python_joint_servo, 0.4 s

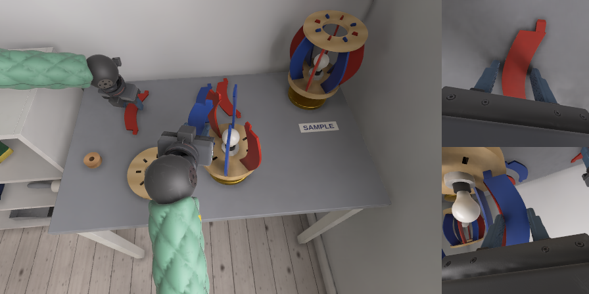R joints 6 -6 -42 104 -18 -55 19, 681 235 192, 78 37 -51, -43 90 0, 40. L joints 40 62 -71 86 54 -53 -125, 730 568 16, 24 9 -97, 37 -93 0, 55. Torso joints 886. Base. Camera 425 -6 697, 42 28 -86, 55 -84 0
right.servo_j([0.111, -0.098, -0.725, 1.811, -0.307, -0.952, 0.333])
right.gripper.move(0.040)
left.servo_j([0.691, 1.077, -1.232, 1.503, 0.937, -0.930, -2.187])
left.gripper.move(0.055)
torso.move(0.886)
base.move(0.000, 0.000, 0.000)

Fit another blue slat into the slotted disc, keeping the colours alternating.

right.servo_j([0.110, -0.097, -0.724, 1.804, -0.307, -0.945, 0.335])
right.gripper.move(0.034)
left.servo_j([0.690, 1.076, -1.233, 1.502, 0.937, -0.929, -2.187])
